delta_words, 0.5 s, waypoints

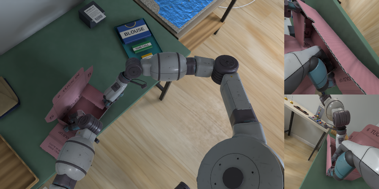R -2 1446 564, -14 99 -11, -75 -17 -64, 7, tips 19 37 152, 24 73 152, 9 56 79. L -228 1494 453, -79 60 -14, -19 -46 -87, 1, tips 23 -36 137, 29 -59 131, 9 -56 79. Base. Camera 1509, 11 91 39, 99 -11 0

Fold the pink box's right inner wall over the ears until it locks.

R right 8 down 7 near 22 tipnear 1 cw 5 tipright 1 close 7t505523493i502485494m500500500 L right 1 down 13 tipnear 2 tipleft 1 close 1t502483492i500500500m500500500 B500500500
